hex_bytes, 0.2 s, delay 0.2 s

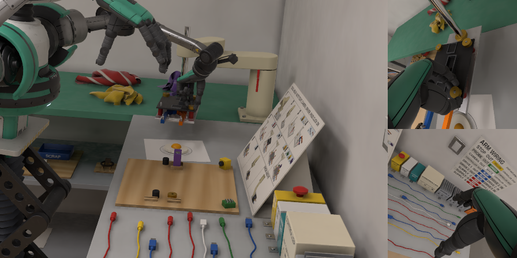R -94 257 1175, 0 100 0, 100 0 -7, 96, tips 15 -12 123, 21 106 124, 4 106 125, -13 107 122, -28 104 102. L 40 580 2067, 0 100 0, 54 0 -84, 21, tips 15 -28 125, 24 -64 126, 7 -65 126, -10 -40 66, -21 -39 60. Base. Camera 713, 2 31 95, 100 -8 0

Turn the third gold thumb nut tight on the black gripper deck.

8008008008008008000008008008008008008008008008008008008008008008008007FF806800800800FE380B79D7D87F68357EC80482F7EC8018017E28067F27E3800800800
